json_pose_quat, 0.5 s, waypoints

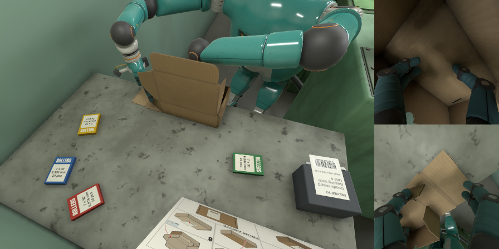R 583 -216 852, -3 8 -100, -35 -93 -7, 104, tips 0 -61 146, 12 60 147, -12 59 147. L 474 -19 819, -1 0 -100, 91 -41 -1, 63, tips 0 40 146, 12 -39 147, -12 -39 147. Base. Camera 853 309 1378, -39 -43 -81, -69 73 -5
{"right": {"position": [0.583, -0.216, 0.852], "rotation": [0.038, -0.983, 0.177, 0.024], "gripper": 0.104, "thumb": [0.000, -0.061, 0.146], "index": [0.012, 0.060, 0.147], "middle": [-0.012, 0.059, 0.147]}, "left": {"position": [0.474, -0.019, 0.819], "rotation": [0.002, -0.839, -0.545, 0.003], "gripper": 0.063, "thumb": [0.000, 0.040, 0.146], "index": [0.012, -0.039, 0.147], "middle": [-0.012, -0.039, 0.147]}, "base": [0.000, 0.000, 0.000]}

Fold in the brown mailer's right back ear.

{"right": {"position": [0.531, -0.164, 0.847], "rotation": [0.056, -0.981, 0.186, 0.012], "thumb": [0.000, -0.061, 0.145], "middle": [-0.012, 0.060, 0.147]}, "left": {"position": [0.474, -0.019, 0.806], "rotation": [-0.002, -0.838, -0.546, -0.001], "gripper": 0.064, "thumb": [0.000, 0.042, 0.146], "index": [0.012, -0.038, 0.148]}}
